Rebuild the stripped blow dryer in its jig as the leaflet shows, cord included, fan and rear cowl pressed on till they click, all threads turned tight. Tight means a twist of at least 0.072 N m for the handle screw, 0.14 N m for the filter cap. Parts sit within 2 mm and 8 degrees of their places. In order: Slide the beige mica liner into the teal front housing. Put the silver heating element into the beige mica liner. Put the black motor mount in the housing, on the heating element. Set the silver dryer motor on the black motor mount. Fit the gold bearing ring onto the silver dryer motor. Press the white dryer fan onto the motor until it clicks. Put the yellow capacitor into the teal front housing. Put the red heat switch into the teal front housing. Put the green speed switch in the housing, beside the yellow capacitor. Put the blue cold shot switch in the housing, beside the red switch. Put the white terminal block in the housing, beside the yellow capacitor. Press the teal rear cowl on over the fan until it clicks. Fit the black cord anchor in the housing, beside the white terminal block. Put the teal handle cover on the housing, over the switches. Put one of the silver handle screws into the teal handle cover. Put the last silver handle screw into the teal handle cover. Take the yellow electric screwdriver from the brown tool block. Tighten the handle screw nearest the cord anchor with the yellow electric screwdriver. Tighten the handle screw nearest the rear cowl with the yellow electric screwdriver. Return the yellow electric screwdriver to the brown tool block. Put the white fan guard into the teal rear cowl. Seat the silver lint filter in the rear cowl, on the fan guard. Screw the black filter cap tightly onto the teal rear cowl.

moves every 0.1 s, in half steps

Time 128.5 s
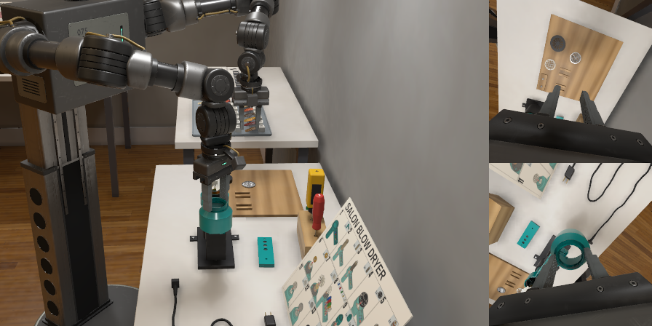C526 R489667548500600500438500422051e432579533 L510667668500600501599500515038e519573722

R494462598500538500500e515456531
R494476598500540500500e518472534
R494484598501540502500e524480543
R494486598501540502500e524486544
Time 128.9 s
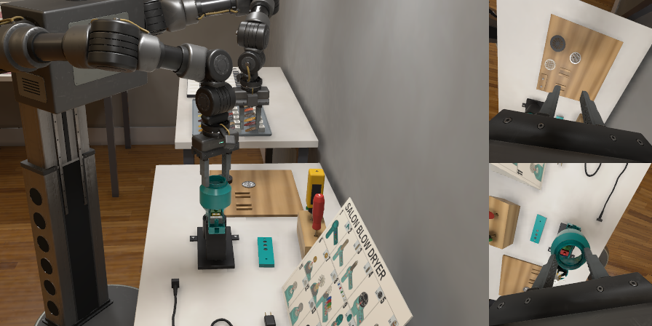C526 R487662567500600500419500441051e436572539 L510667668500600501599500515038e519573722

R494488598500540500500e524492544
R494488598502540499500e524486549
R494488598502540499500e523484553
R494488596500540500500
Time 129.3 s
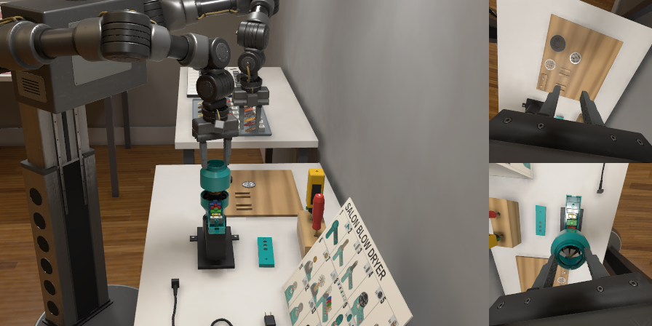C526 R486660586500600500406500465051e441569549 L510667668500600501599500515038e519573722

R494492591500538500500e521494554
R494508568500528500500e519500548
R497522539500516500500e513508529
R499524515e506512511
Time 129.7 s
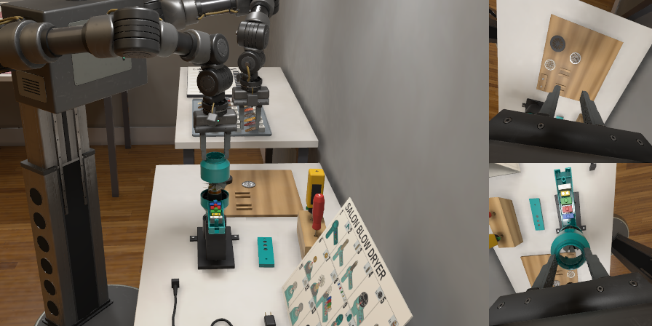C526 R486662598500600500402500481051e444569558 L510667668500600501599500515038e519573722

R499516503
R499508498
hold
hold
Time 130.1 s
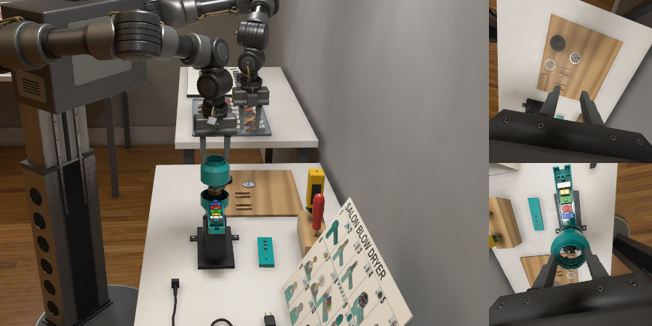C526 R486664598500600500402500481051e445571559 L510667668500600501599500515038e519573722

hold
R497520499
R497540497501500502500
R499554496
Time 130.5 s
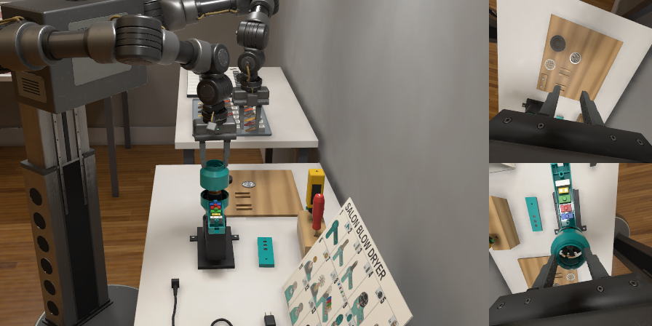C526 R485669598499600500402500481051e445573559 L510667668500600501599500515038e519573722

R499550498
R500538500
R499522503
R500510500
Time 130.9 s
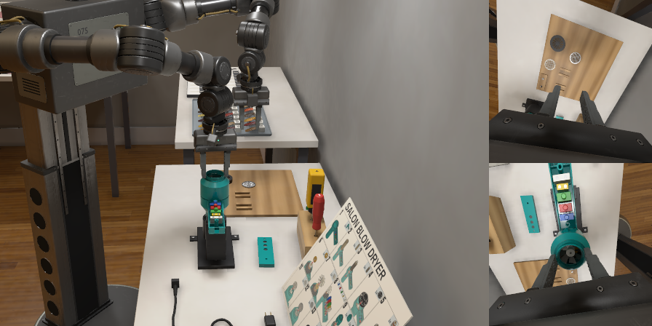C526 R485675598499600500402500481051e446579559 L510667668500600501599500515038e519573722

R500506500
R499504498
hold
hold
R500508500
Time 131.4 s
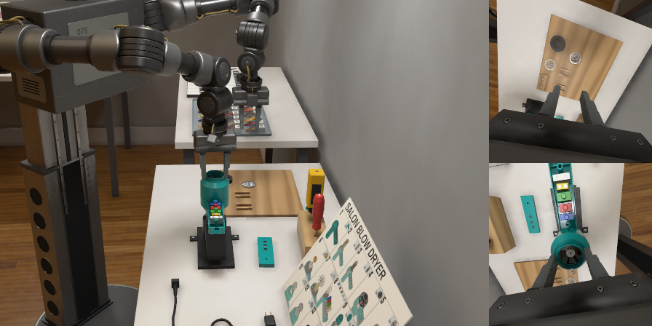C526 R486676598500600500402500481051e446579559 L510667668500600501599500515038e519573722

R500514500
R499520498
R499524498
R499530498
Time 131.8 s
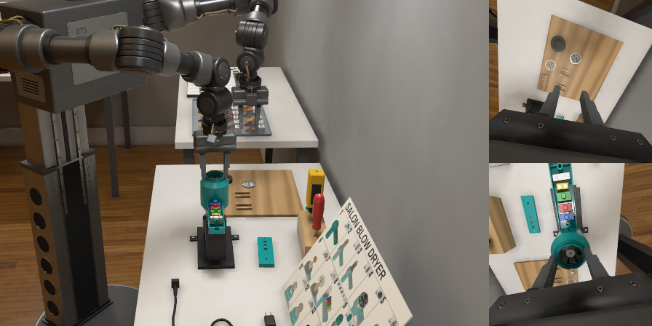C526 R486676598500600500402500481051e446580560 L509666668500600501599500515038e519573722

R499532498
R499534498
R499532498 L506502498500500500500
R499524498 L506502498
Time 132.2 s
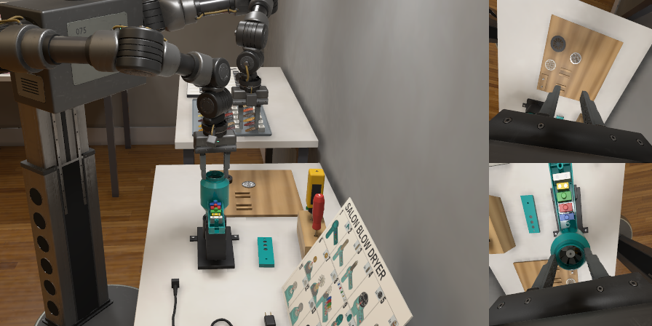C526 R486676598500600500402500481051e446580560 L509667668500600501599500515038e519573722

R499516498
R499508498
R499502498
R499500498
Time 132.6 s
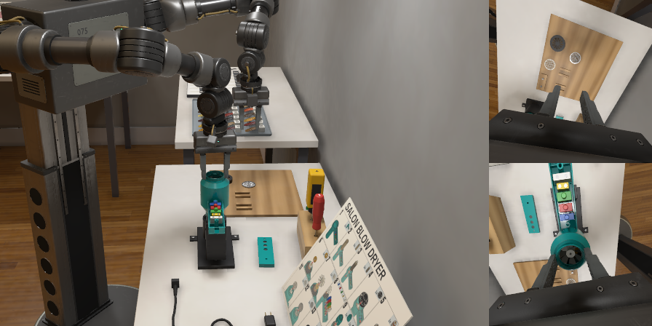C526 R486676598500600500402500481051e446580559 L510667668500600501599500515038e519573722

hold
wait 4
R497500497
hold
hold
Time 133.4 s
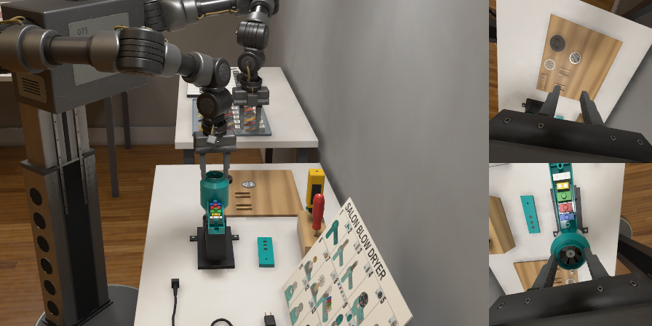C526 R485676598500600500402500481051e446580559 L510667668500600501599500515038e519573722

hold
R499500498500502500511
hold
hold
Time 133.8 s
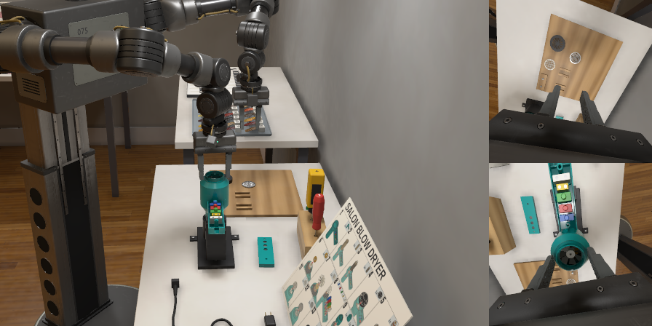C526 R485676597500600500402500482062e446580559 L510667668500600501599500515038e519573722

hold
R498486501
R498462501
R494452483
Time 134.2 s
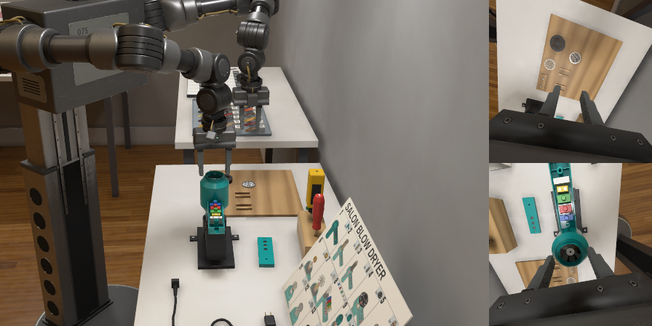C526 R485672597500600500402500482062e446578558 L510667668500600501599500515038e519573722

R481464454e477462453
R469492426501500502478
R465528415
R467552412
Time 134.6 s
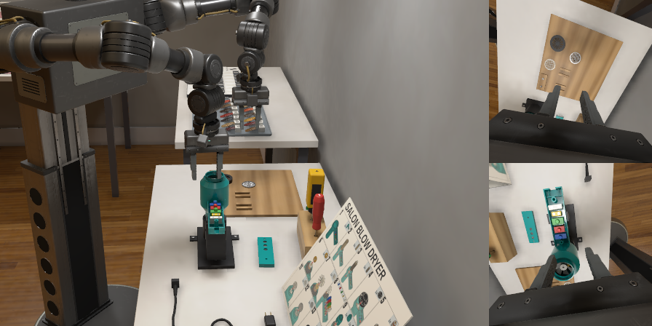C526 R480672584500600500402500482048e441574548 L510667668500600501599500515038e519573722

R467564412500498500500
R466562417
R465562415
R465560415
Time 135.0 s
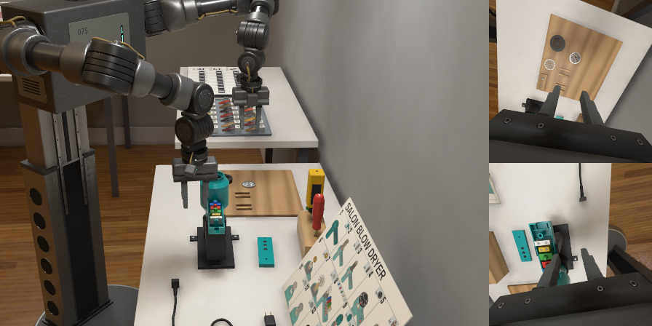C526 R473684567500600500402500481040e434582535 L510667668500600501599500515038e519573722

R465564413e462534448
R467562414
R465562415
R467566418
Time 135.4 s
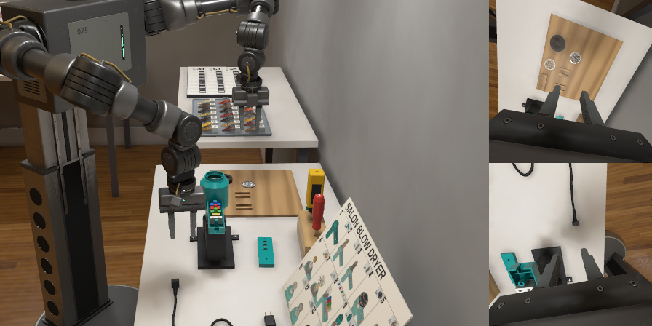C526 R467697550499600500402500481040e426589525 L510667668500600501599500515038e519573722

R469572426
R479572446
R490562472e482554492
R497546491e492546501
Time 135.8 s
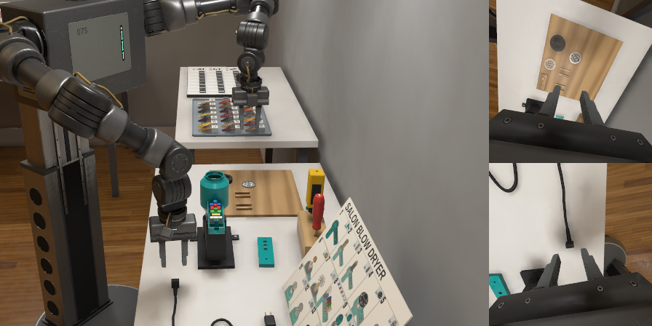C526 R463710541500600501402500481040e421599521 L510667668500600501599500515038e519573722

R500526500
R500510500
R500506500
R500502500
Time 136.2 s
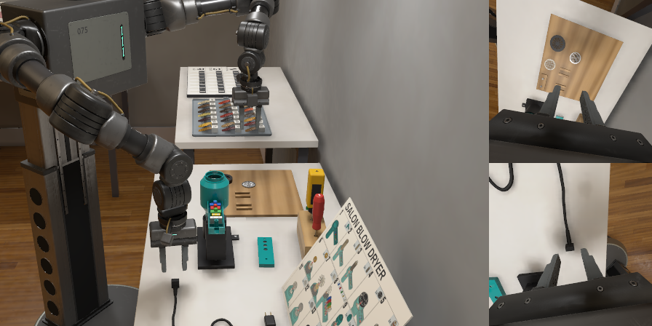C526 R463713541500600500402500481040e421603521 L510667668500600501599500515038e519573722

hold
hold
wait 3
R499500503
hold
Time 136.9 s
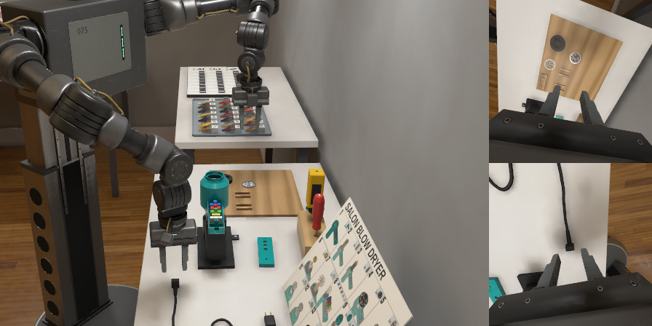C526 R463713541500600500402500481040e421603521 L510667668500600501599500515038e519573722

hold
hold
R501510502500508500490
R503524501500516500500
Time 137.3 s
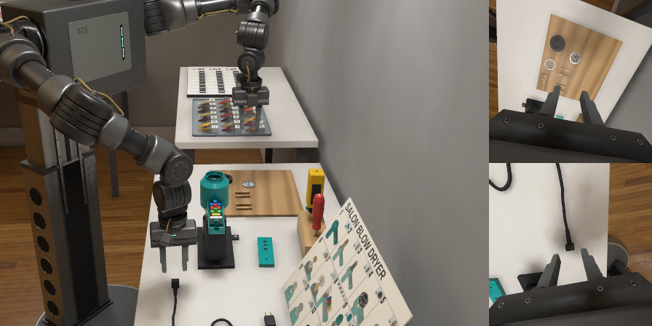C526 R463714541500600500401500484039e421603521 L510667668500600501599500515038e519573722

R503542501500514500500
R502548499
R498538501499502498500
R498520501
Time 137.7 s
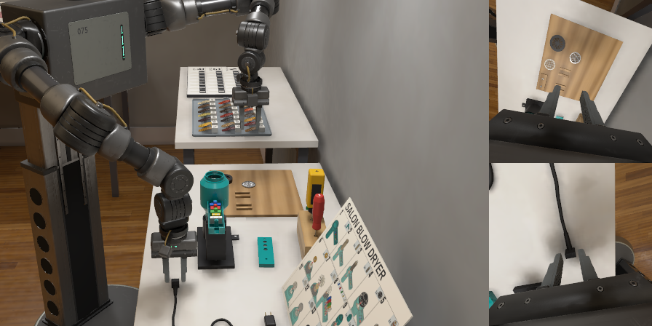C526 R463722541500600500401500489030e421610524 L510667668500600501599500515038e519573722

R500506500
hold
hold
R500500500500500500470
hold
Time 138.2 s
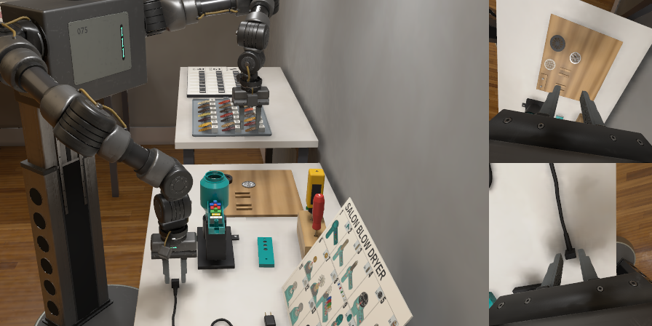C526 R463722541500600500401500489030e421611524 L510667668500600501599500515038e519573722

hold
hold
hold
hold
R500466500
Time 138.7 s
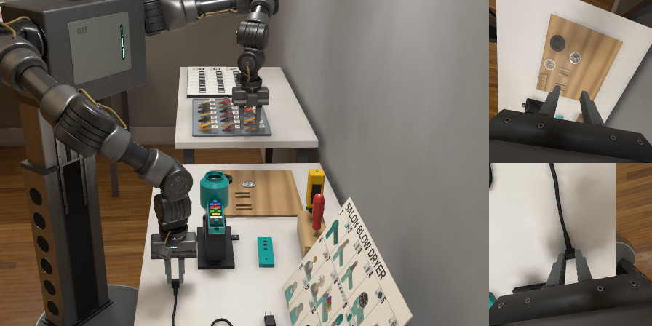C526 R463722541500600500401500489019e421611524 L510667668500600501599500515038e519573722

R501428502
R505396502
R512384509e503416484
R522380513e511412496
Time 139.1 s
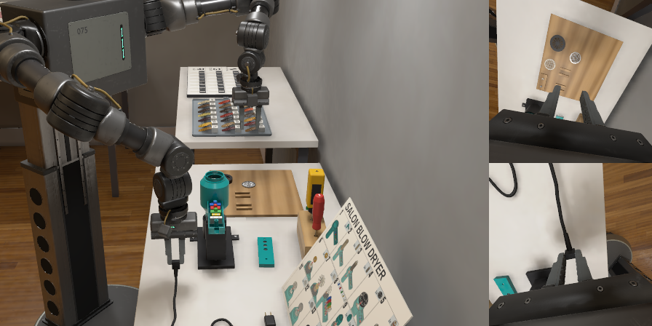C526 R464705542501600500401501489019e420599520 L510667668500600501599500515038e519573722

R533384520501502502500
R552398532
R570414541501502502500
R586434552500502500500
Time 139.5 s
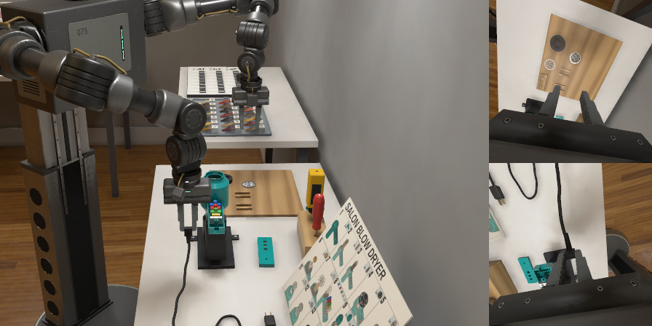C526 R474684547500600500400500490019e426585524 L510667668500600501599500515038e519573722

R592454554500504500500 L500500500
R573484544
R546508528
R519520510
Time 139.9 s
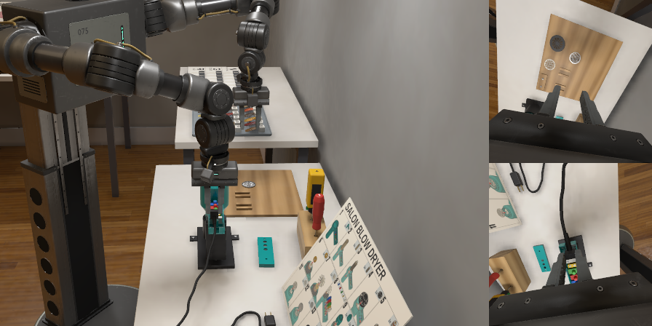C526 R488680556499600500400500492019e436584537 L510667668500600501599500515038e519573722

R504514501
R499508498
hold
hold
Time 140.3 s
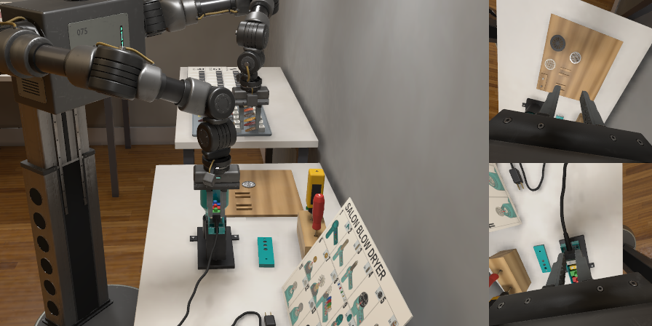C526 R489682556500600501400500492019e436586538 L510667668500600501599500515038e519573722

hold
hold
hold
hold
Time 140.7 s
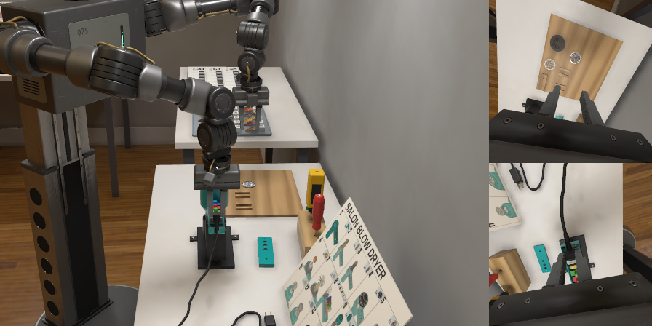C526 R489682557500600500400500492019e436586538 L510667668500600501599500515038e519573722

hold
R499506498499500509500
R499512498498500518500
R500516500495500523500
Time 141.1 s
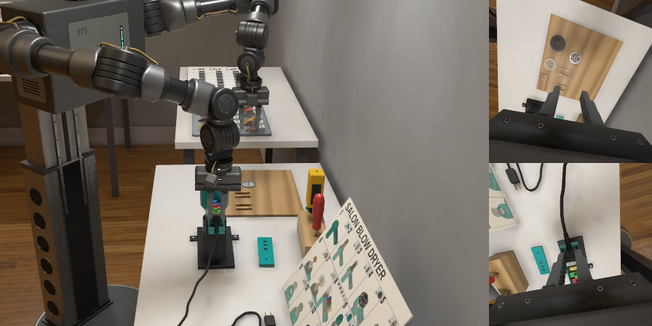C526 R489683556494600500400494492019e439587542 L510667668500600501599500515038e519573722

R503514503497500520500
R501514504498500513500
R500514500
R498510494
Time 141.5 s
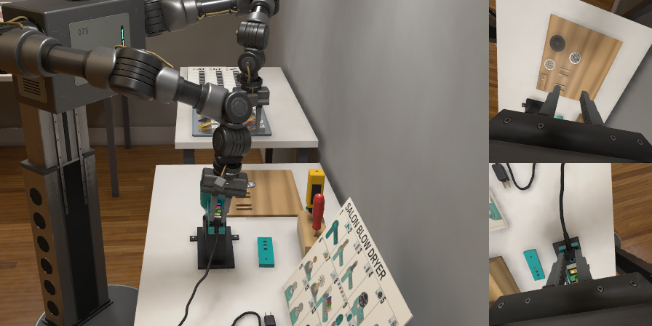C526 R489686557484599499402484492019e444591552 L510667668500600501599500515038e519573722

R500508494
R500506494
R500508494
R502506495
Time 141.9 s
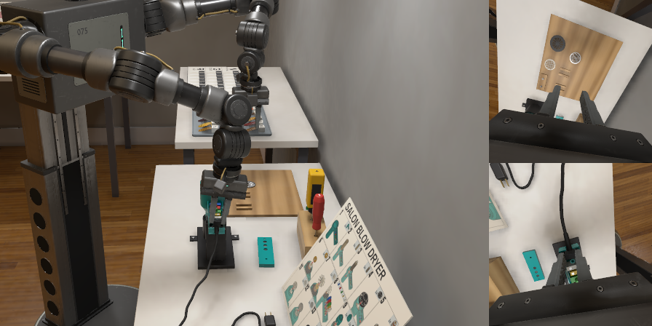C526 R489687557485599499402485492019e444592552 L510667668500600501599500515038e519573722

R504506494497500499500
R502506493497500492500
R498506494499500485500
R495506493500500481500
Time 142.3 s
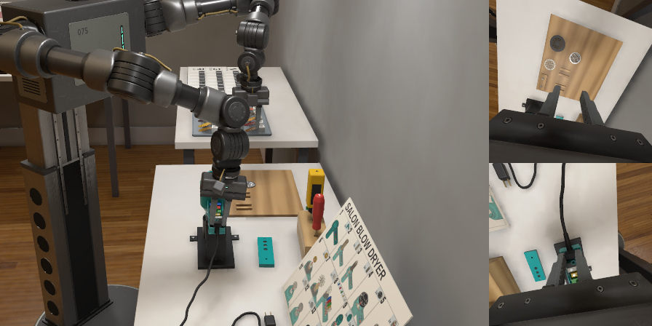C526 R489688557489599499401489492019e442592549 L510667668500600501599500515038e519573722

R495506493501500480500
R496506495501502485500
R496506495500502489500
hold
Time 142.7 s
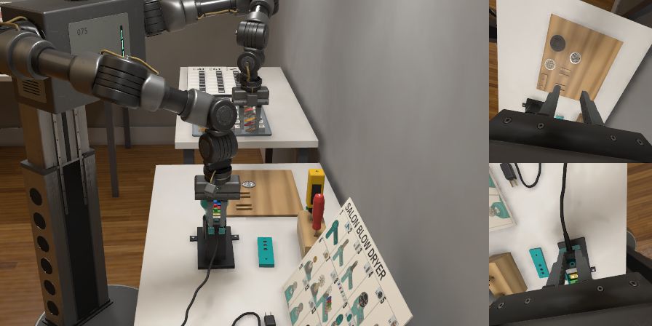C526 R489689557499600500400499492019e437591540 L510667668500600501599500515038e519573722

hold
hold
R501500496500500500510
hold
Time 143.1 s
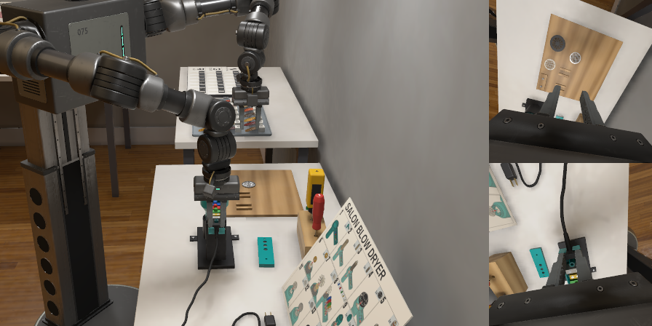C526 R489689557500600501400500492019e437591539 L510667668500600501599500515038e519573722

hold
hold
R500490500
R498470501
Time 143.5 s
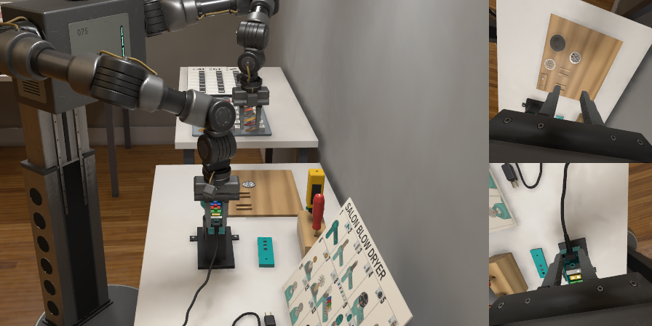C526 R489688556500600500400500492029e437591539 L510667668500600501599500515038e519573722

R498454501
R498450501
R500460500
hold
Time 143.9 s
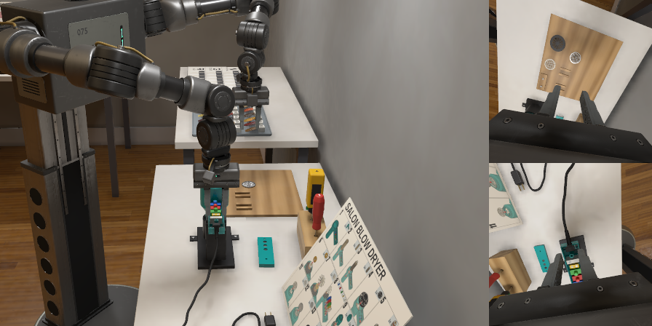C526 R488680556500600500400500492029e436585537 L510667668500600501599500515038e519573722

hold
R500500500
hold
hold
B500500497
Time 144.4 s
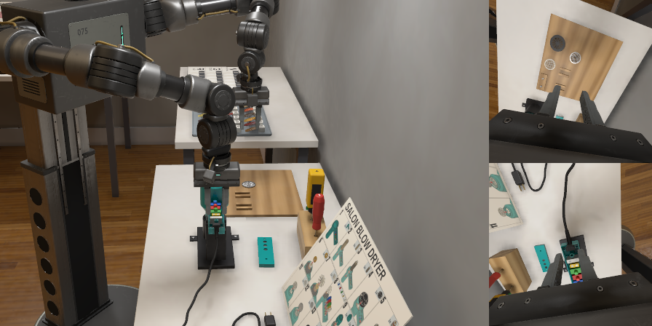C526 R489680556500600500400500492029e436585537 L510667668500600501599500515038e519573722

B500500495
hold
hold
hold
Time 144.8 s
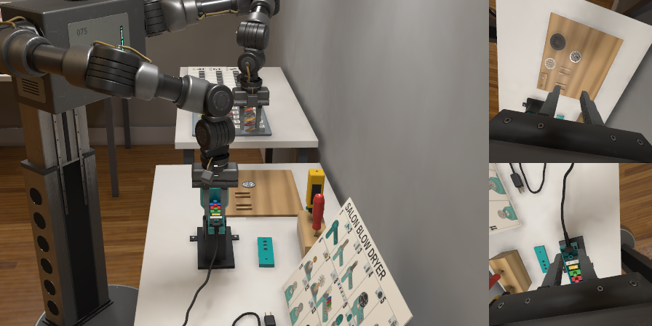C526 R488680555500600500400500493029e435585537 L510667666500600501599500514038e520573720

hold
hold
hold
hold
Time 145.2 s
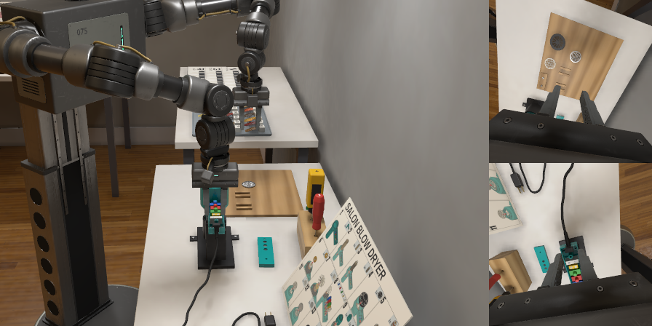C526 R488680555500600500400500493029e435585537 L510667667500600501599500514038e520573720

hold
hold
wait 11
R500498500 L500504500
Re499502498 L500512500e500512500
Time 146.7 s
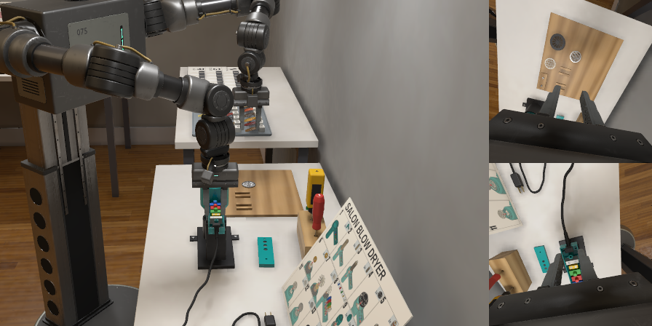C526 R488680555500600500400500493029e435585537 L510667667500600501599500514038e520573720

Re497506497 L500522500e500522500
Re497510497 L500530500e500532500
Re497510497 L500534500e500536500
Re495510498 L500538500e500538500
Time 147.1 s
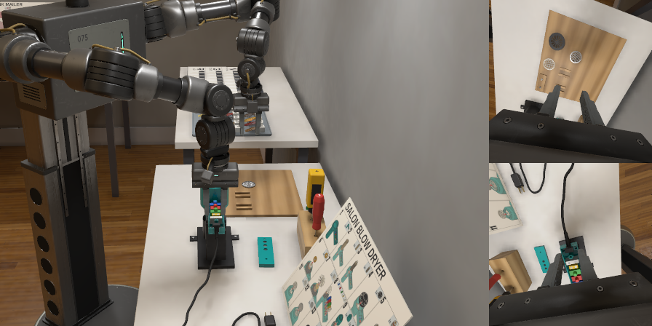C526 R488680555500600500400500493029e434586536 L510672667500600501599500514038e520579720

Re495514498 L500540500e498542501
Re495514498 L500540500e500542500
Re496514499 L498538501e500538500
Re496510499 L498532501e500532500
